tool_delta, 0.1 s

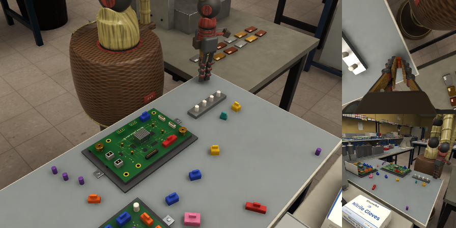R 134 703 1070, 0 100 0, -37 0 93, 13. Base. Camera 1610, 1 65 76, 100 -1 0

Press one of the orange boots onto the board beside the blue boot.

R502498477500500498487 B500500500
